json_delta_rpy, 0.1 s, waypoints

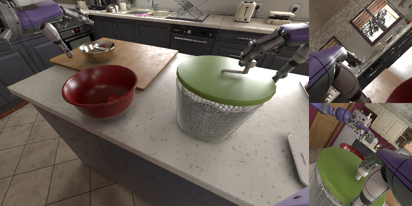R 374 -385 225, 23 33 -92, 49 77 40, 85, tips 15 -4 125, 24 99 126, 6 94 126, -10 43 56. L 657 51 266, 47 -47 -75, -37 66 -65, 96, tips 15 12 123, 24 -106 124, 6 -106 126, -10 -40 66. Camera 173 -27 391, 69 -24 -68, -33 -94 0

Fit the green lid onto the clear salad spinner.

{"right": {"position": {"x": 0.2, "y": 0.1, "z": -6.1}, "rotation": {"roll": 0.3, "pitch": -0.2, "yaw": 0.0}, "grip": 0.74, "thumb": {"thumb_x": 0.2, "thumb_y": 13.3, "thumb_z": 1.9}, "index": {"index_x": -0.8, "index_y": -3.0, "index_z": 0.8}, "middle": {"middle_x": -0.1, "middle_y": -5.7, "middle_z": -0.4}, "ring": {"ring_x": 0.0, "ring_y": -0.4, "ring_z": 0.6}}, "left": {"position": {"x": 0.1, "y": -0.2, "z": -0.7}, "rotation": {"roll": 0.6, "pitch": 0.3, "yaw": -0.3}, "thumb": {"thumb_x": -0.2, "thumb_y": -1.1, "thumb_z": 0.6}, "index": {"index_x": -0.1, "index_y": 0.6, "index_z": 0.2}, "middle": {"middle_x": -0.1, "middle_y": 0.6, "middle_z": -0.1}, "ring": {"ring_x": 0.0, "ring_y": -0.1, "ring_z": -0.2}}}
